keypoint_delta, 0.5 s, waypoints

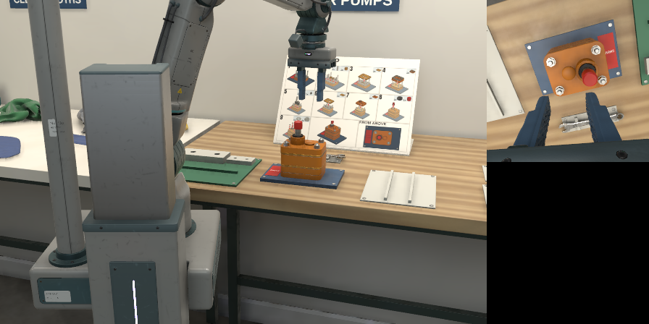R 168 277 1391, 0 100 0, -88 0 48, 37. Camera 492, 0 31 95, 100 1 0

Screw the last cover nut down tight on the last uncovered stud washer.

done
